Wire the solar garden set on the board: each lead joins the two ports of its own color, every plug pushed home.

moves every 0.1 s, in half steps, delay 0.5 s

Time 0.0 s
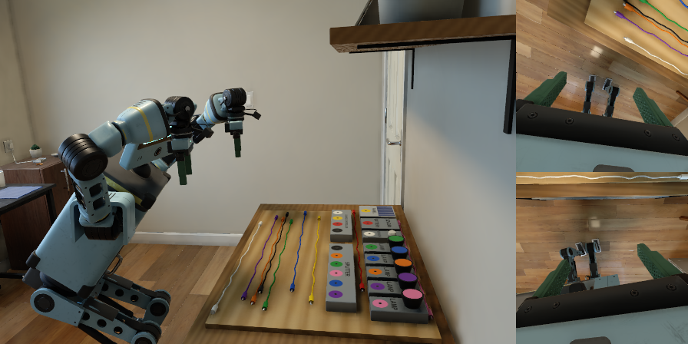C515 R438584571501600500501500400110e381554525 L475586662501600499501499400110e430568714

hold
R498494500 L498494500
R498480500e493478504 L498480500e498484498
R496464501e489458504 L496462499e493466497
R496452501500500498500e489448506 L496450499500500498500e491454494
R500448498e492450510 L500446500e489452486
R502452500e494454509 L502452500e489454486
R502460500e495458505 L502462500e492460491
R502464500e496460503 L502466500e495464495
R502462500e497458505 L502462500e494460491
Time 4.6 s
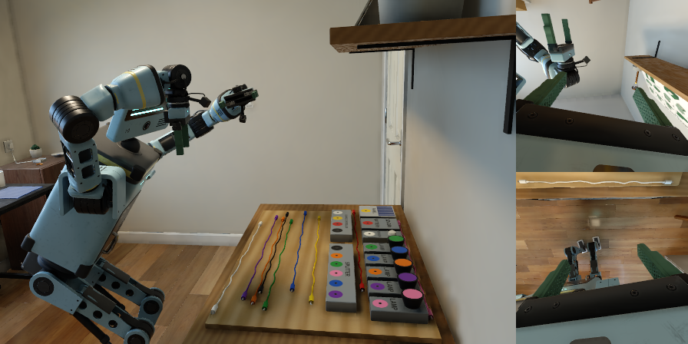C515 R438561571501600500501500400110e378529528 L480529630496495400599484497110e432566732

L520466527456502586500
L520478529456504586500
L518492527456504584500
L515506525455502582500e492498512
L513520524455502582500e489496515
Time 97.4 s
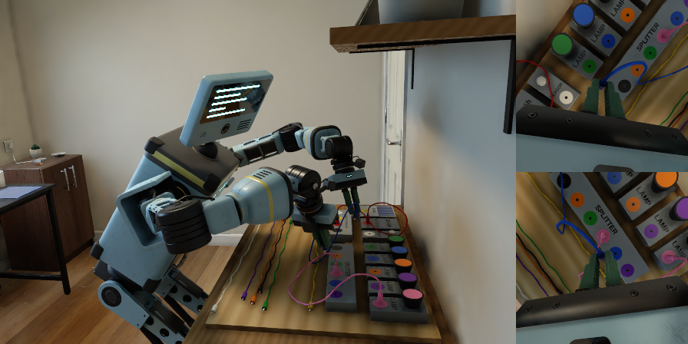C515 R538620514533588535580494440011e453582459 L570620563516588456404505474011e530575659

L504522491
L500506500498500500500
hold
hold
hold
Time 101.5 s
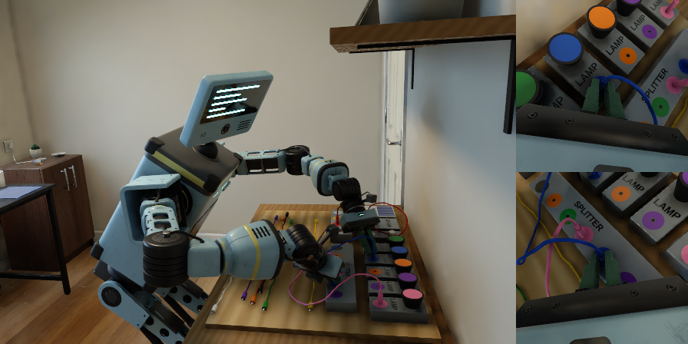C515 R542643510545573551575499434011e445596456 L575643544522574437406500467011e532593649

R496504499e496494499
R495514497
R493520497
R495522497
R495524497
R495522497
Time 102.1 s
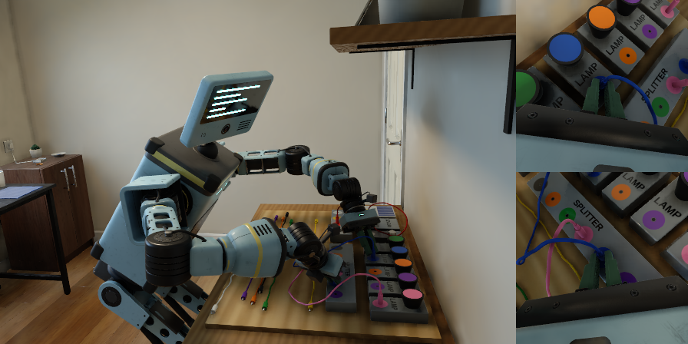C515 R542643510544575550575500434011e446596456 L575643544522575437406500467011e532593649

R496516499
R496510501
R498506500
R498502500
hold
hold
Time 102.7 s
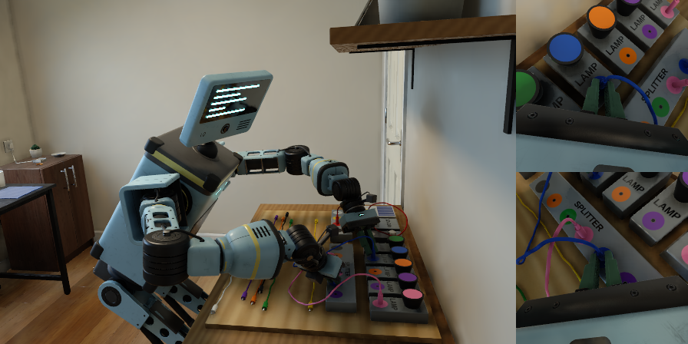C515 R542643510546573551575499434011e445595456 L575643544522574437406500467011e532593648

R498502500500498502510 L500498500500500498510
R498502500500498502508 L500498500498500498508
R500500500500500500500
hold
R498496498 L499498504
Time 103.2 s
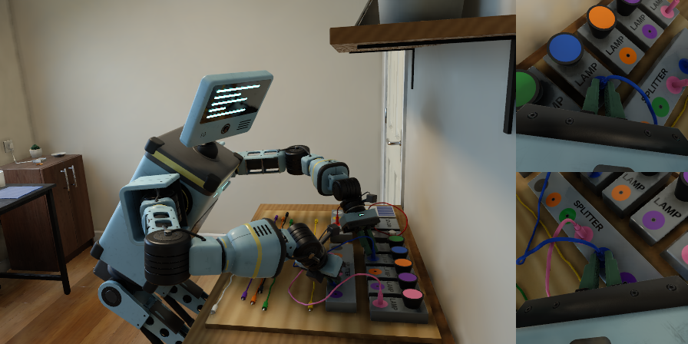C515 R542643510545574550575499434011e445595456 L575643544522575437406500467011e532592649

R495492495 L496488511
R492488491496500503500 L490474522506502501500
R489484488487496507500 L485464536515504501500
R485478485478494511500 L483456546523506502500
R483474485472492514500 L478454555531508502500
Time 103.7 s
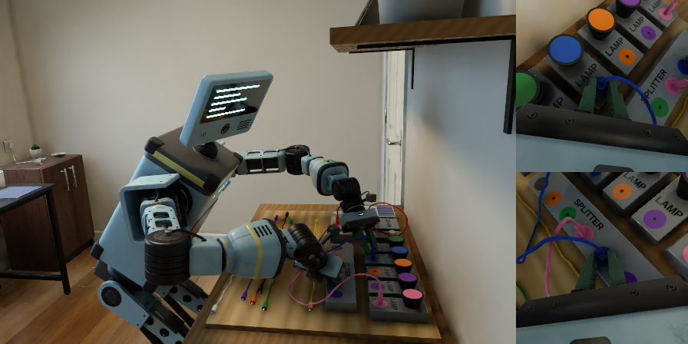C515 R542643510544574551576500435019e445595456 L575643544522574436406500467019e532592649

R483472487468490515500 L475452560537510503500
R484472489465490517500 L474454562540510504500e486438501
R485470495465490517500 L472460565538510505500
R488468500467490517500e541458520 L469466569538510505500
R491468504467490517500e544456524 L468476576540510504500
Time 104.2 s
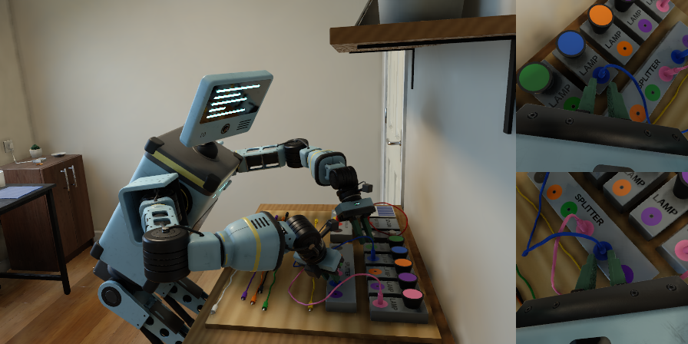C515 R539639507538582543578497437019e446591456 L572634553520581446405503470019e532583655

R491470506465490517500e546460527 L467484578539510502500
R489470508465490517500e547460531 L465492580539510502500
R490470510467490517500e546462534 L466500582539510502500
R492468510466490515500e544462536 L467504580538510505500
R490470510467492517500e542462538 L467508580538510505500
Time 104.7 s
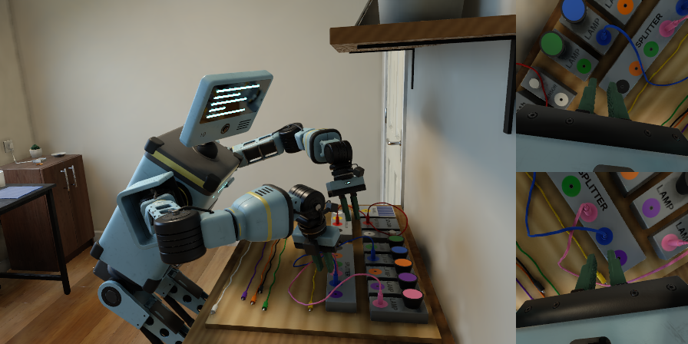C515 R535632505523595520584491446019e454584459 L565624568514595472402508480019e529571656

R490468512467492517500e544460544 L467512580539510502500
R491470514467490517500 L467518580539508502500
R489470515467490517500 L468524576538508505500
R487472517467490517500 L472530573538510505500
R487486509467490517500 L475538570539510502500e499498496
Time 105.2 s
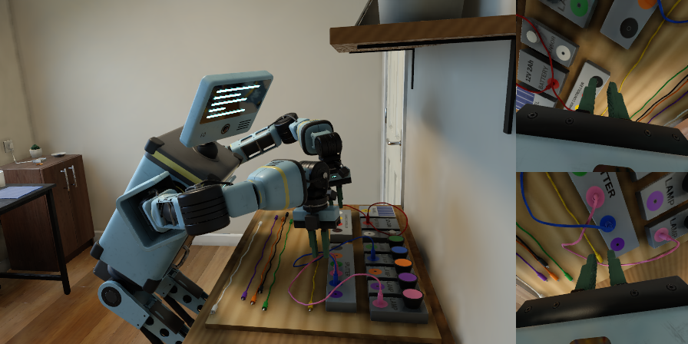C515 R532622508506599487590489458019e468571470 L555622592510599509401511495019e526562662

R487506495467490517500 L479544567539510502500
R489520484467490517500e527496531 L486546560537510503500
R492524481466490515500e524486536 L494548550537510503500
R496518482468490515500e520480539 L498542539533508504500
R497512486474492511500e518488531 L501530526527506503500
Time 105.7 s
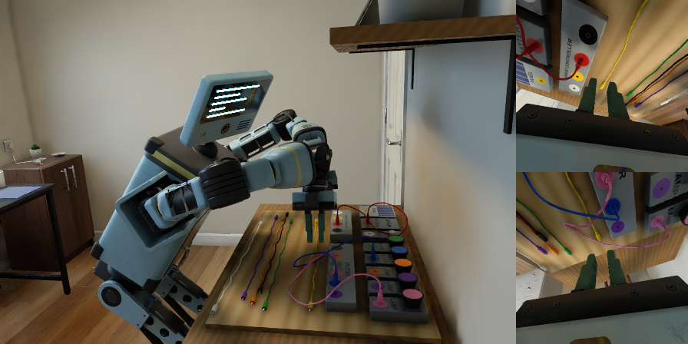C515 R529614512494590456595492470019e478563482 L547628613510590543401508507019e525561663

R498508490483496507500 L503518514518504500500
L501506506508502500500
hold
L500500500
hold
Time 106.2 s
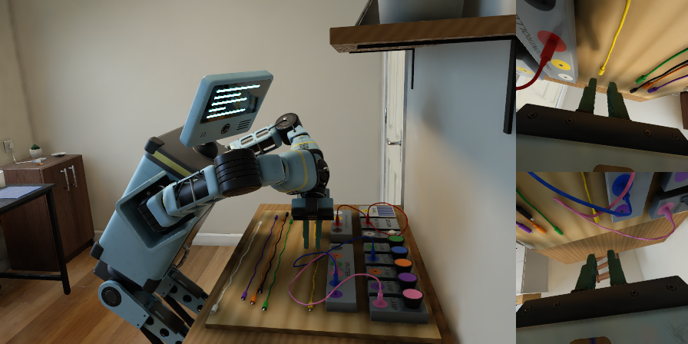C515 R526619508487571430598498480019e484560491 L544640627513571569402501517019e527566657

L501504504
L501512516500502500500
L504524530500504500500
L509534543500504500500
L509536545500504500500
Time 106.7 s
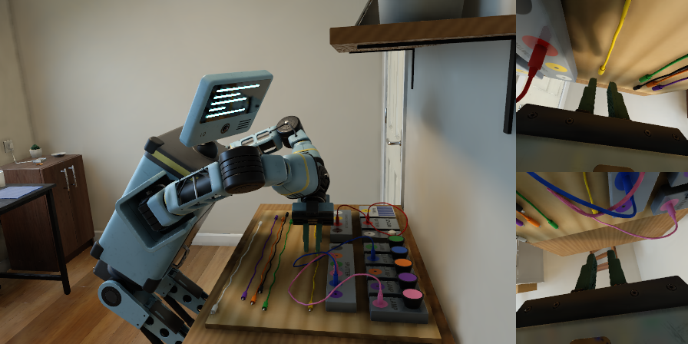C515 R526620507486567427598499481019e485560492 L545641629514567573402500519019e528567656

L507532535
L504526522500502500500
L504520509
L500514502
hold
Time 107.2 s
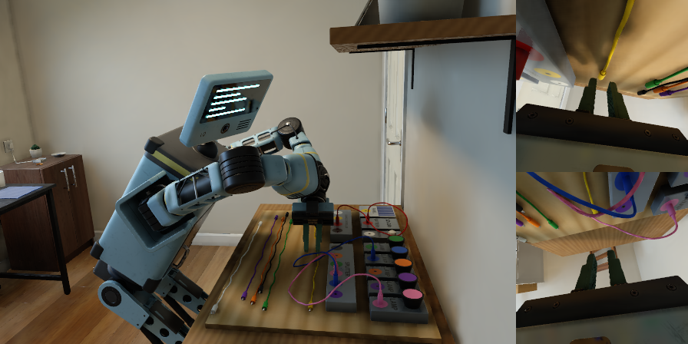C515 R526620507486567427598499481019e485560492 L546647636515567573402500521019e528569660

L500506500
hold
hold
L500506500498500500481
hold
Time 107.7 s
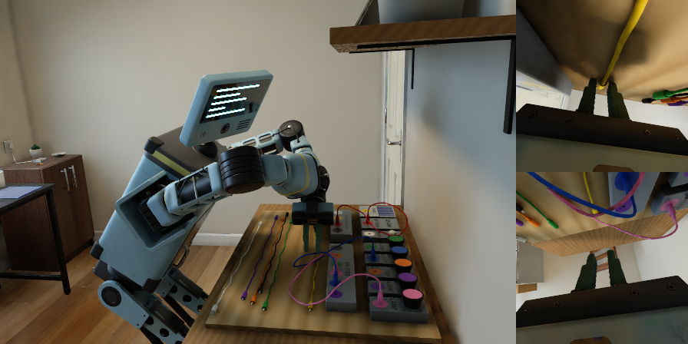C515 R526620507486567427598499481019e485560492 L547652640517567573403500522019e529572664

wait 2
R501500506 L501502504
R504500518 L502494512e495488507
R507502533 L506484527
R508502549 L507478544
R508502562e527490552 L509480557
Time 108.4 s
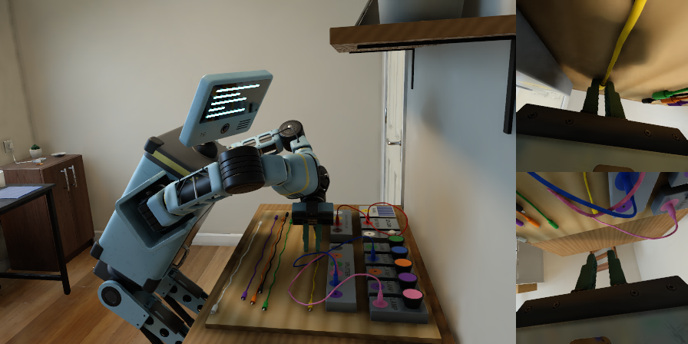C515 R526620507486567427598499481019e485560492 L547652640517567573403500522011e529572664

R510504569e526478570 L511486567
R513508573e526488568 L513490573e486498570
R513514573e529506562 L511494575e483514579
R512522569e530516557 L513496575e478512576
R511528567e526516560 L513496573e478520576
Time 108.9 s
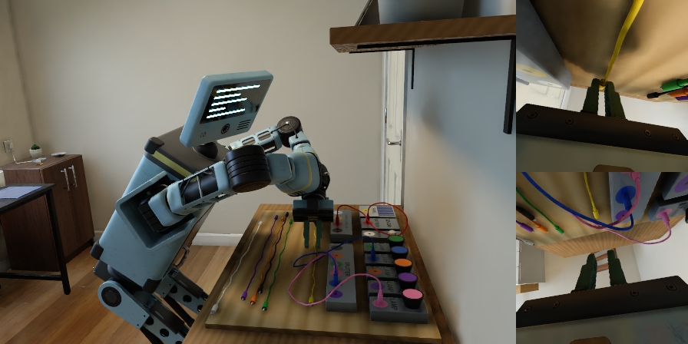C515 R528620515486567427598500481019e489561497 L548649647517567572403500522011e528569669

R510532561e521508565 L512496569e476524572
R509538553e518512560 L511498565
R506536540e515516544 L509498553
R503528526 L506496538e481508536
R503516514 L502498522e489514525
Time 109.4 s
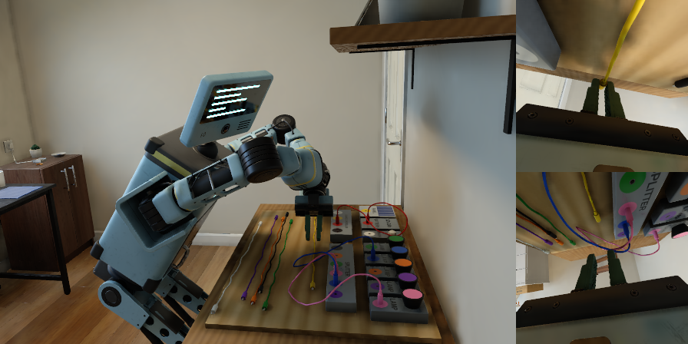C515 R531624534486567427598500481019e496560514 L552646667516567572402500522011e523569689

R501508506 L502500510
hold
hold
hold
B500501500
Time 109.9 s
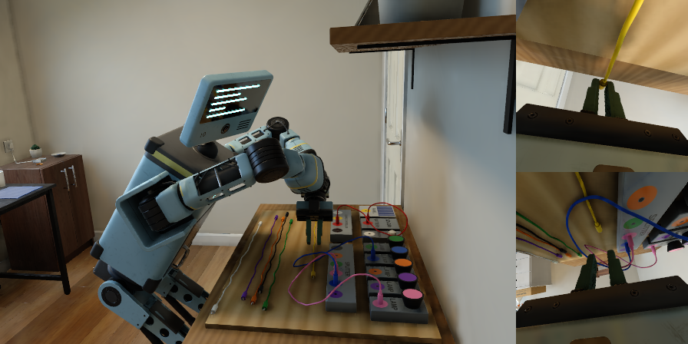C515 R533633546486567427598500481019e501564528 L554646681516567572402500522011e516574705

B500505500
B500512501
B500519501
B500525501
B500530501
B500533502
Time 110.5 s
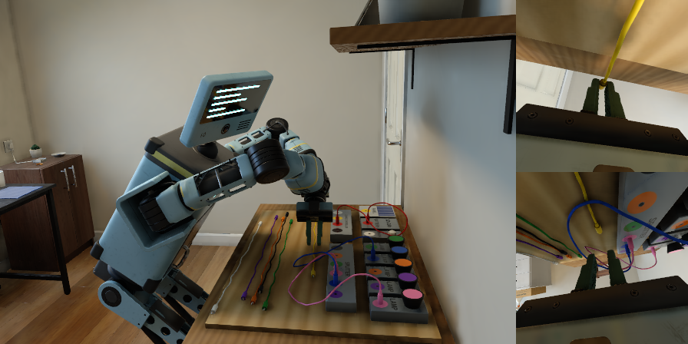C515 R533633546486567427598500481019e501565528 L554646682516567572402500522011e516574705

B499533502
B499532501
B500530501
B500526501
B500521501
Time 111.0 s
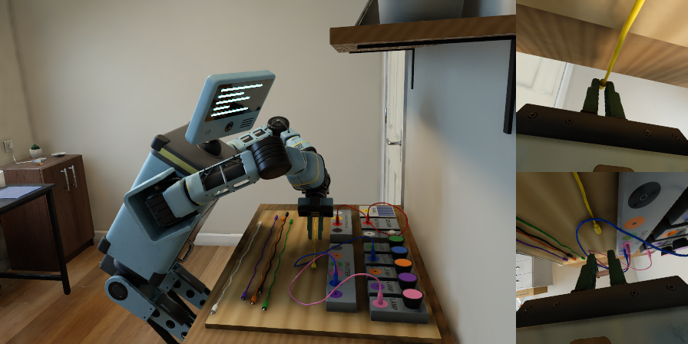C515 R536633561486567427598500481019e505564543 L557646697516567572402500522011e519574720

B500515501
B500507501
hold
hold
B500500500
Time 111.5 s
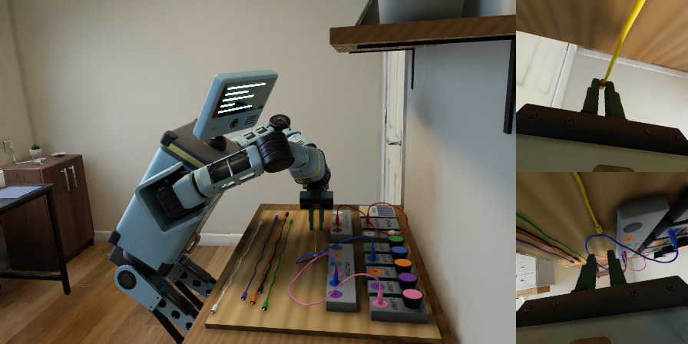C515 R539633576487567427598500482019e507564556 L559646712516567572402500521011e521574733

hold
hold
R498516490
R493536477500498500500
R490560461
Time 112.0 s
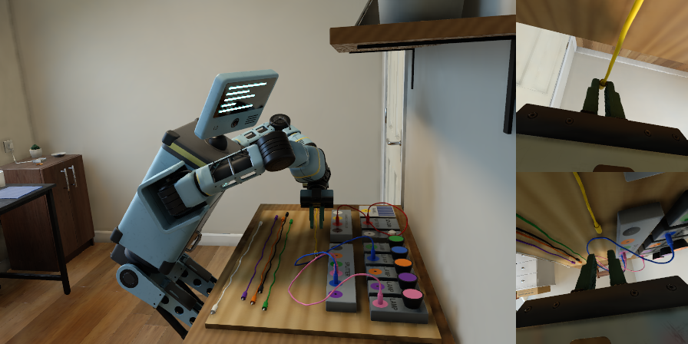C515 R539633578487567427598500482019e508565560 L559645714516567572402500521011e521574737

R491574453500498500500
R493564463500498500500e506526480
R496542478
R498526492500498500500
R499520496
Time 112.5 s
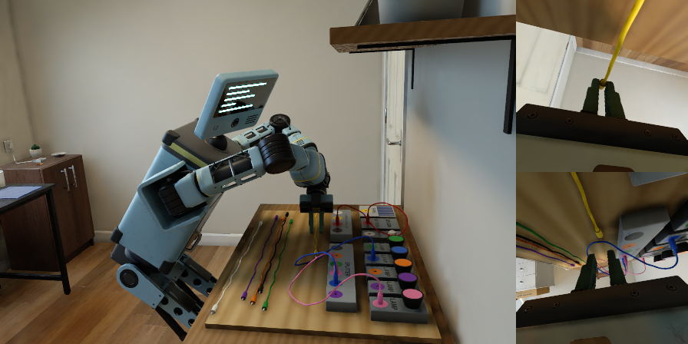C515 R538638576487567427599500483019e509566559 L559646715516567572402500521011e521574738

hold
R498506500
hold
hold
R500506500502500500481
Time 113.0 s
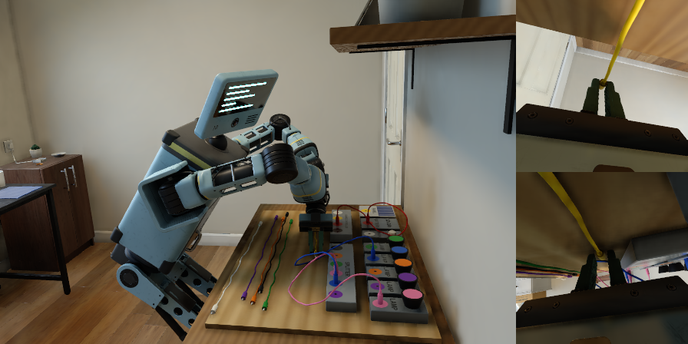C515 R537651569488567426599500484019e510573554 L559646715516567572402500521011e521574738

hold
hold
hold
L502498498498500500500
R500498500509502496500 L505492493490498500500
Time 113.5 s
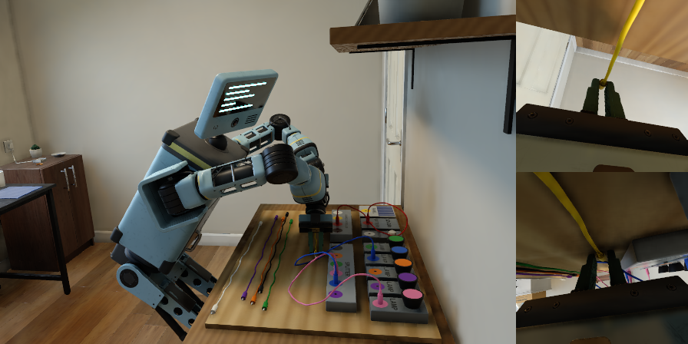C515 R537651569489566426599499484019e510573554 L559646715516567572402500521011e521574738

R501486504519506492500 L507484486481494498500e486504521
R504466507528508488500 L511470475473492497500e483512528
R504452511532510485500 L514458467467490498500
R508444519534510485500 L517448462463490497500
R512442528534510485500 L520444457463490497500
R518444539534510485500e474470471 L525446452463490497500
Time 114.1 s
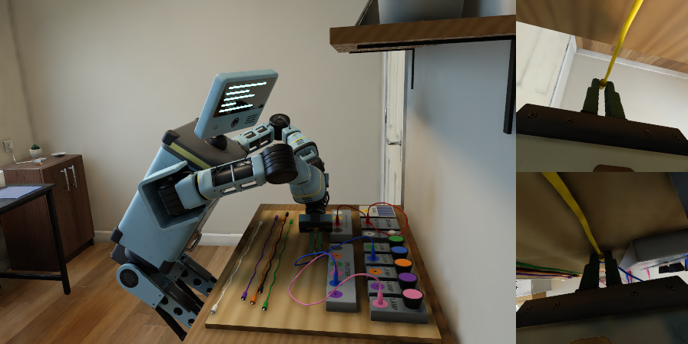C515 R537651569489570429599498483011e509571550 L560644714515571569402501520011e520574740

R522450549534510485500 L526450448461490498500
R526456556534512485500 L529456443463490497500
R526462560536512485500 L534462438463490497500
R531468561535510483500e495496493 L538474433463490497500e513492481
R531472565533510483500e498496498 L537484429463490497500
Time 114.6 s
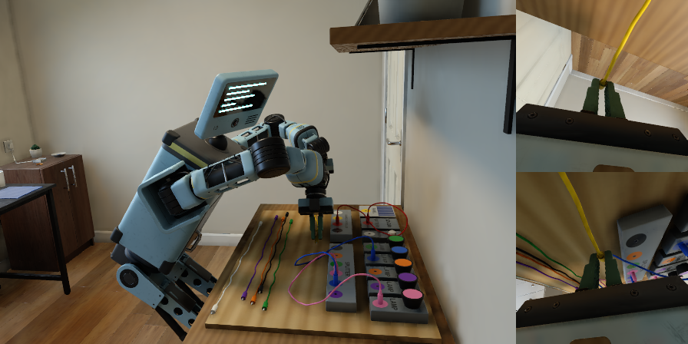C515 R539639573494587451596492474011e503564539 L563633705512587547401508510011e516573744

R532474569533510483500e502502502 L539490429463490497500
R533480571534510485500e504508501 L539496429463490497500
R535484571536510485500 L540500427463490497500
R535486571535510483500 L540498427462490495500
R535490571533510483500 L541498429462490495500
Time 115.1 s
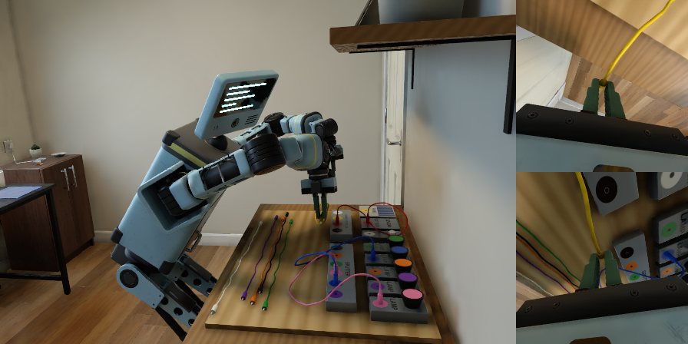C515 R546626590506599485591488460011e499561536 L573622687511599512401511496011e518571740

R533494573533510483500e509516504 L541498429461490498500
R535500571536510485500e512518508 L541500429461490498500
R534502569536510485500e511522504 L539500429463490497500
R529512562533510483500e510526500 L534510438463490497500
R525520552533510483500e510528498 L527522452463490497500
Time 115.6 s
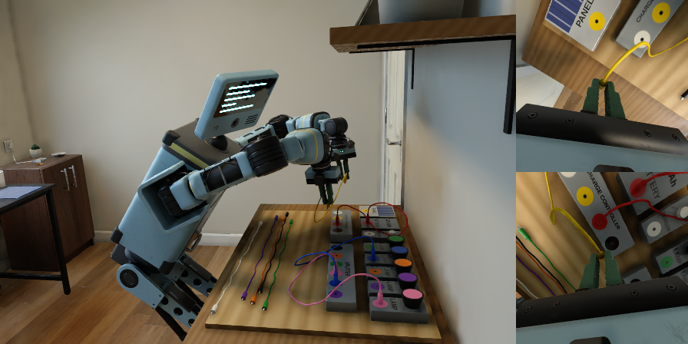C515 R555621607519597512585490449011e501563537 L583621669513597481402510484011e523574736

R516524531528508486500 L516526470469490496500
R507520513522506489500 L506524489477492496500
R500512502513502493500 L500514498487496498500
R500504500
hold
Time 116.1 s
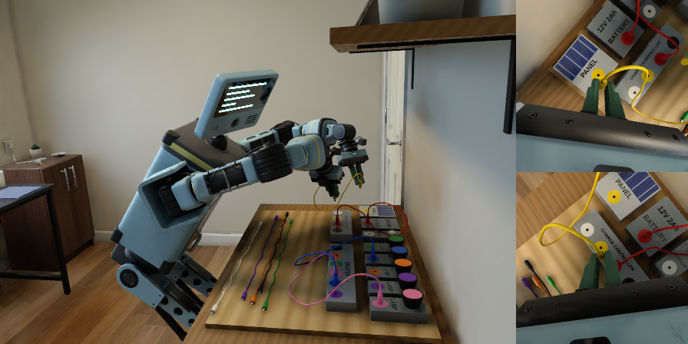C515 R564622626536585539579495438011e504569539 L593622650518585450404504472011e527582731

hold
hold
hold
hold
hold
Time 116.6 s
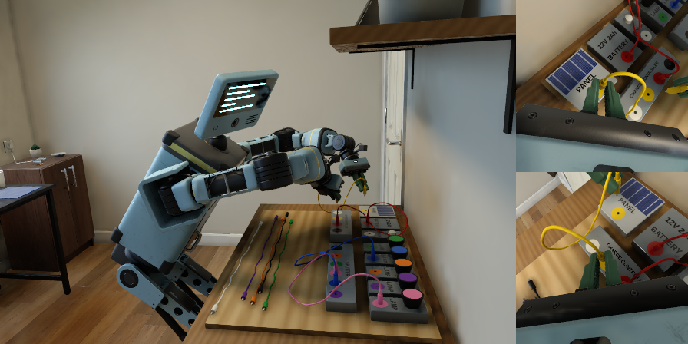C515 R566626630544574551576500435011e505574536 L595626646523574437406500467011e527588734

hold
R500512500 L504512497
R500524498 L507524496
R500534498 L505536497
R500536498 L502540500e504512497
R500538500 L498540500e502514500
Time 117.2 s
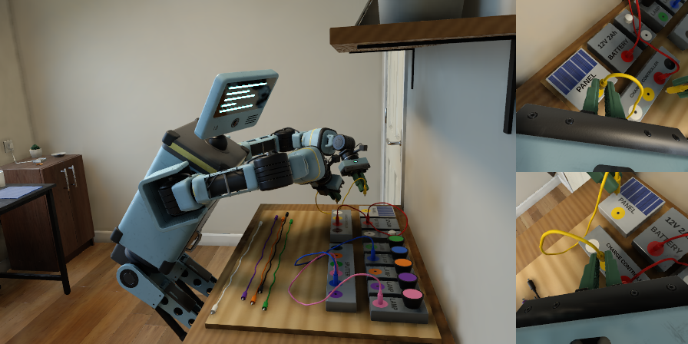C515 R566626630544574551576500435011e505574536 L595626646523574437406500467011e527588734

R500534502 L498538500e502516500
R500528500 L500532500e498512502
R500524498 L500524500e500508500
R498518500 L500518500e500508500
R498514500 L500514500e500506500
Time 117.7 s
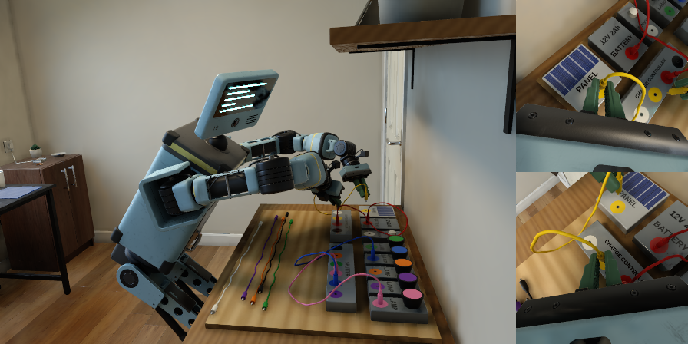C515 R566633630544574550576500435011e506578536 L596634645522574437406500467011e527592733

R500512500 L500512500e500504500
R500510498 L500512500
R498510500
hold
L500508500500500502500
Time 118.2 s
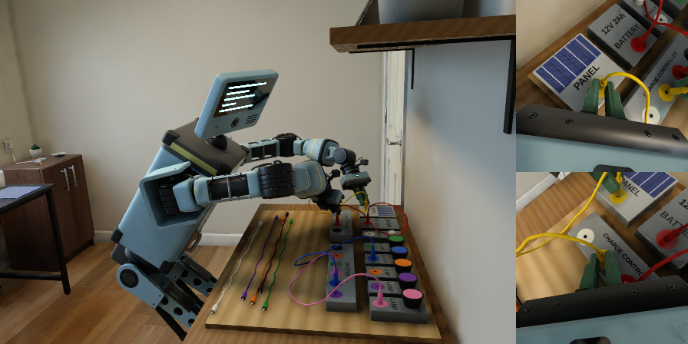C515 R566640630544574550576499435011e507581536 L596641645523574437406500467011e528595733

hold
L500510500
L498522502
L499532504
L497536505
L497536505
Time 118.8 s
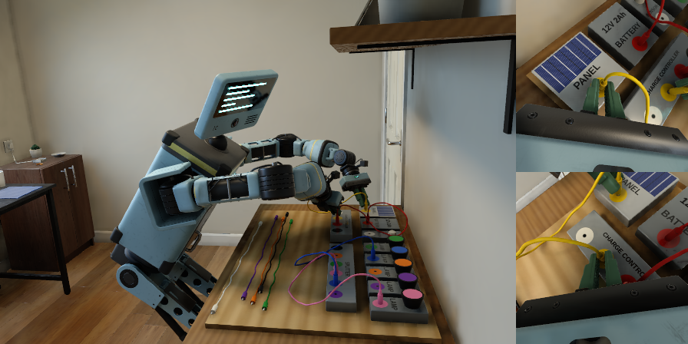C515 R566641630545573551576499435011e507582536 L596642645523574436406500467011e527595733

R498512498
R498516498e500498502
R498524498 L498522502
R495530497 L498514500
R495534497 L500508500
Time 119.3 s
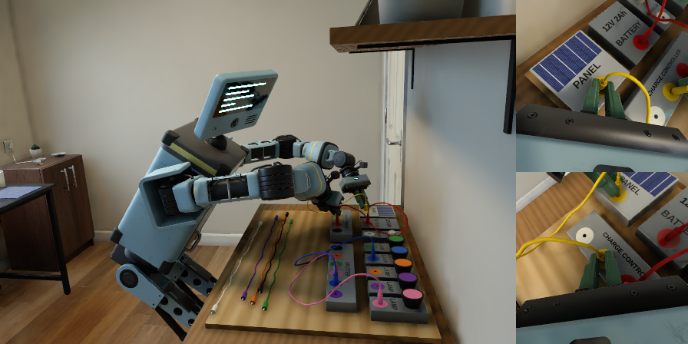C515 R566641630545573551576499434011e507582536 L596643645524572435406501466011e527597734

R495538497 L500504498
L500502498
hold
R496522499
R496512501 L500502500
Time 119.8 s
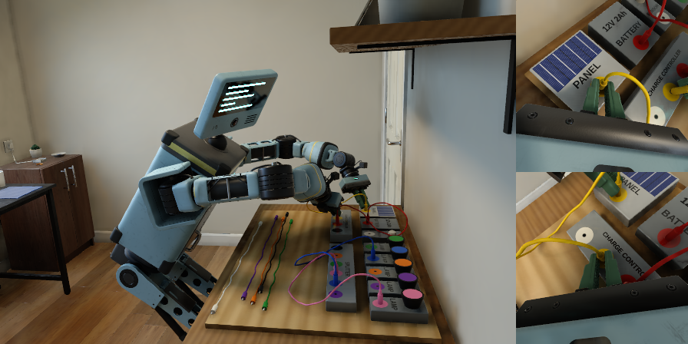C515 R566641630546572552576499435011e507582535 L596643645523573436406501466011e527596734

R498506502
R498500502
hold
hold
L500500500
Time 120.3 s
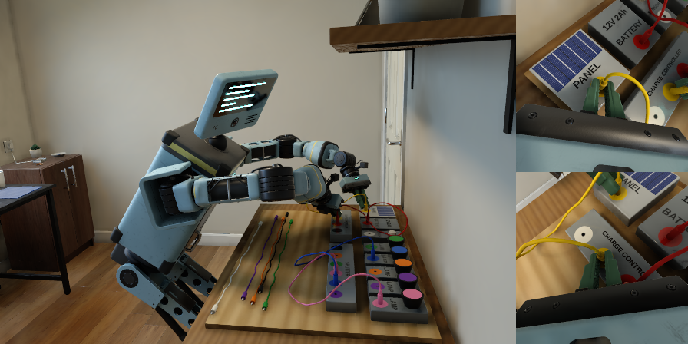C515 R566642630546572552576499435011e507583535 L596643645523574436406500466011e528596733

L500498500
hold
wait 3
L500496500
hold
hold
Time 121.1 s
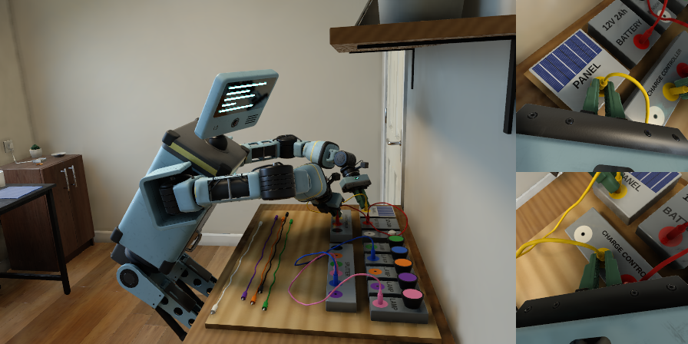C515 R566642630544574550575499434011e507582536 L596643645522574437406500467011e528596733

R498500502500500502510 L500496500500500500510
R498500502500500502508 L500496500500500500508
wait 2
R499496496 L499498504
R494490491 L496490511
R489482486496498501500 L490478520504502499500
R482476479489496504500 L484468530512504500500
R472472473480494510500 L476462535523506502500e492458510
